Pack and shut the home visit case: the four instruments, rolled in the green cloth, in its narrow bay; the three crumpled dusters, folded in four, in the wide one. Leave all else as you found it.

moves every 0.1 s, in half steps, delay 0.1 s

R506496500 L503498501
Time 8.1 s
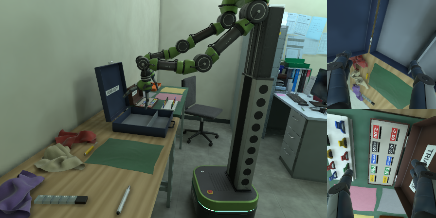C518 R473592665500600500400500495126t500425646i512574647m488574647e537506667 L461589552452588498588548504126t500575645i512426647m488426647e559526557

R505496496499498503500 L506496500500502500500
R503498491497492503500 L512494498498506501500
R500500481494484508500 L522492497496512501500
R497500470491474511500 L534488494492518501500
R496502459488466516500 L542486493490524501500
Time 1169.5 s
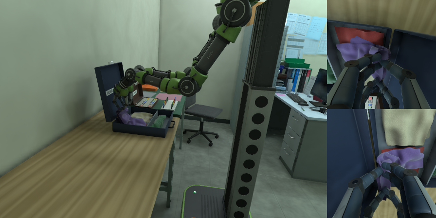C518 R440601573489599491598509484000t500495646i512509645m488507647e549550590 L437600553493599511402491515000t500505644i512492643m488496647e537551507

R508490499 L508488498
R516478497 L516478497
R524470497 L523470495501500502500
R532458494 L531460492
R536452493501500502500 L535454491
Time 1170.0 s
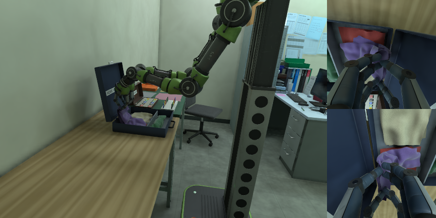C518 R442597572489599491598509484000t500495646i512509645m488507647e551550590 L439597552493599511402491515000t500505644i512492643m488496647e538552506

R539448492 L537448492501500502500
R539448492501500502500 L539448492
R542446493501500502500 L541446491501500502500
R544446492501500504500 L544444492501500502500
R546442492501500504500 L548440491499500504500
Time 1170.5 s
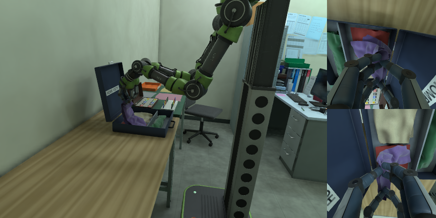C518 R450587571488599491598511484000t500495646i512509645m488507647e556553590 L447587550491599512402489515000t500505644i512492643m488496647e544554504

R550440492501500504500 L550440492499500504500
R552436492501500504500 L552438492500500506500
R554438493502500506500 L552438492502500506500
R552436492502500506500 L552436492502500506500
R552438492502500506500 L552436492499500504500
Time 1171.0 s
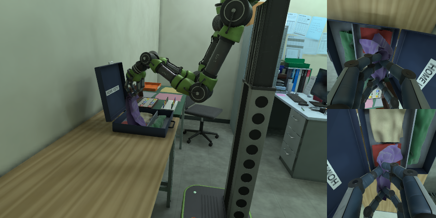C518 R459575569484598492598515485000t500495646i512509645m488507647e563556590 L456575549487598512402485515000t500505644i512492643m488496647e550557502

R550436492502500506500 L552436492499500504500
R550436492 L552436492499500504500
R550436492501500504500 L552436492502502506500
R550434492501500504500 L550434492502502506500
R550434492502500506500 L548434491
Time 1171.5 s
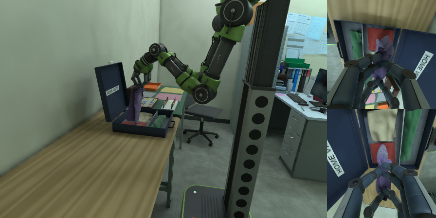C518 R469562568480598493597519485000t500495646i512508645m488507647e567557589 L466562547483598513403481515000t500505644i512492643m488496647e555558501

R548434493 L548434491499500504500
R546438494501500504500 L544438492499500504500
R541446496501500504500 L540446494
R530458497 L532458496501500502500
R522470497 L522470497
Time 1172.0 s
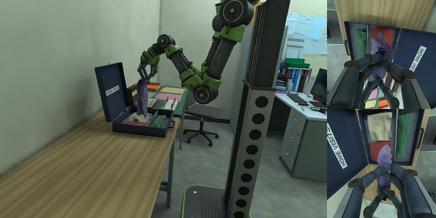C518 R479549566476597493596522485000t500495646i512508645m488507647e569558588 L475549546480597513404478515000t500505644i512492643m488496647e556558502

L514482498
R508492499500500500500
hold
hold
hold
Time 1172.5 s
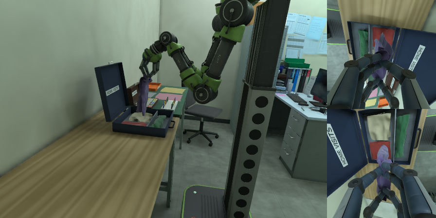C518 R480547566476597493596523485000t500495646i512508645m488507647e568557588 L477547546480597513404478515000t500505644i512492643m488496647e556558502

hold
hold
B500504500
B499510500
B497520500
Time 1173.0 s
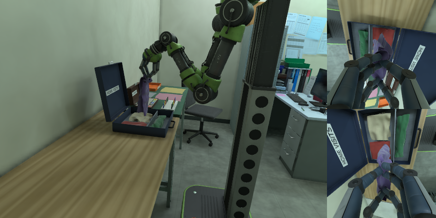C518 R480547566476597493596523485000t500495646i512508645m488507647e568557587 L477547545480597513404478515000t500505644i512492643m488496647e556558502

B495529500
L503498489501500502500 B494538500
B493545500
B493552500
B492557500
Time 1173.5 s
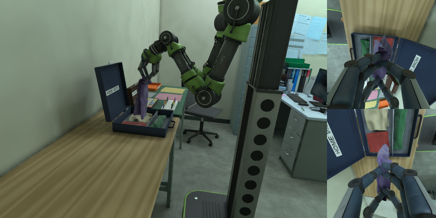C518 R480547547476597493596523485000t500495646i512508645m488507647e568557572 L477547527479597513404477515000t500505644i512492643m488496647e556558486

B491562500
B490566500
B490570500
R503498495 B490571500
B489571500
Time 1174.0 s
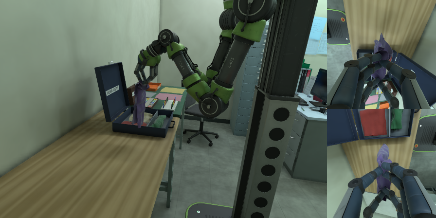C518 R479547514476597493596523485000t500495646i512508645m488507647e568557539 L476547494479597513404477515000t500505644i512492643m488496647e555558454

B489570500
B490568500
B491564500
B492559500
B492554500
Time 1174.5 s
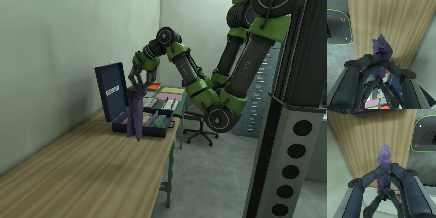C518 R478547475476597494596523485000t500495646i512508645m488507647e567557498 L476547455479597513404477515000t500505644i512492643m488496647e555558412

B493547500
B494540500
B495532500
B496523500
B498514500
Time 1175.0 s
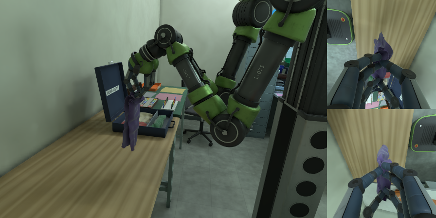C518 R478547457476597494596523485000t500495646i512508645m488507647e567557481 L475547437479597514404477515000t500505644i512492643m488496647e555558395

hold
hold
hold
hold
hold
